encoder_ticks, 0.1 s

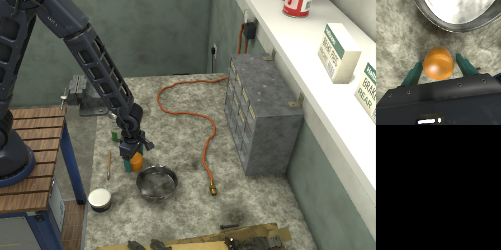R joints -3 23 -9 135 9 23 17, 620 -120 24, 0 0 -100, -50 -87 0, 83. Camera 680 -1052 1028, 11 74 -66, 99 -13 3
2009,2309,1945,3581,2147,2311,2240,83

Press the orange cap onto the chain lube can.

2013,2316,1948,3582,2150,2303,2237,83
